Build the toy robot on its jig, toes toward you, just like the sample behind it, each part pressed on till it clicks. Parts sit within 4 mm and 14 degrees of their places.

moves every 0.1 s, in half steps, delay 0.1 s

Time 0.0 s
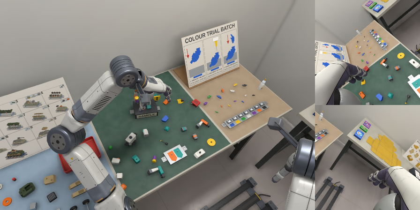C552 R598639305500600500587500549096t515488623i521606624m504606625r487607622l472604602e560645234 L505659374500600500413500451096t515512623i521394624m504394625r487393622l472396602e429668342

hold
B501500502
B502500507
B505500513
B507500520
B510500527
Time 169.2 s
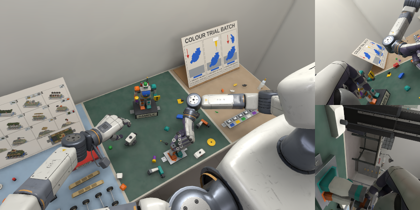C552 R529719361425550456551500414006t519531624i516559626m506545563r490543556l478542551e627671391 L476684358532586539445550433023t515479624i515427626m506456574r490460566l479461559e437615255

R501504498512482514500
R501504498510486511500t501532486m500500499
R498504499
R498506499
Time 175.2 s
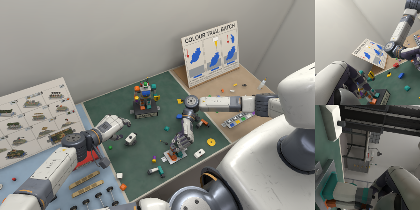C552 R529722361427548451547483413006t515531624i516559626m507545562r490543556l478542551e624674389 L476684358532586539445550433023t515479624i515427626m506456574r490460566l479461559e437615255

hold
hold
R500510500
R500516500
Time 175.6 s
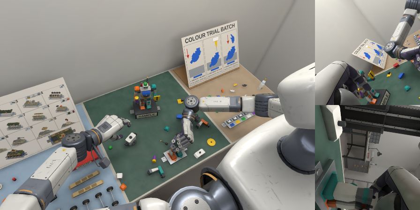C552 R529722361427548451547483413006t514531624i516559626m507545562r490543556l478542551e624674389 L476684358532586539445550433023t515479624i515427626m506456574r490460566l479461559e437615255

R502522501
R499524502
R499522502
R499518502t508530487
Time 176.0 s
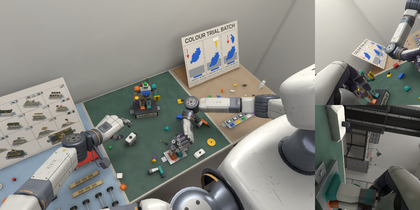C552 R529723361427547451548483414005t510533623i515560626m507545562r490543556l478542551e623674388 L476683358532586539445550433023t515479624i515427626m506456574r490460566l479461559e437615255

R499508502
R499498502
R499494502
R499494502
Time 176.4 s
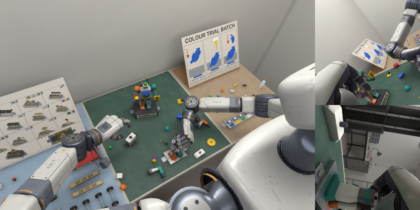C552 R529723361427548451547483413005t511532623i516560626m507545562r490543556l478542551e624674389 L476684358532586539445550433023t515479624i515427626m506456574r490460566l479461559e437615255

R499494502
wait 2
R499498502t503524491i504473488
R499500502t501508498i501490497
Rt500499500i499501500
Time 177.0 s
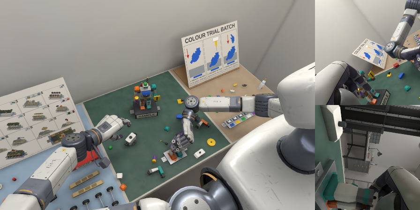C552 R529722361427548451547483413006t513532623i517560626m507545562r490543556l478542551e624674389 L476683358532586539445550433023t515479624i515427626m506456574r490460566l479461559e437615255

Rt500497500i499503500
Rt500495500i499504500
Rt501488500i499512498m500499505r500498503l501498502
Rt502492501i499512498m500499504r500499503l501497503
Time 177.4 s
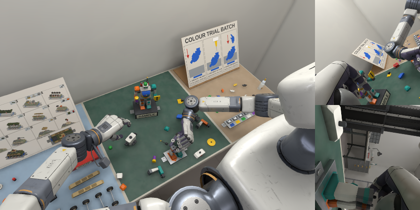C552 R529722361427548451547483413012t512528623i516565626m507545562r490543556l478542551e624674389 L476684358532586539445550433023t515479624i515427626m506456574r490460566l479461559e437615255

Rt502496501i500507499m500499507r500498507l501498506
R502500501t501496500i500505500m500500506r500500504
R509494505t501493500i500505500m500500506r500500502l500500503
R517484510i500505500m500500504r500500502l500500502
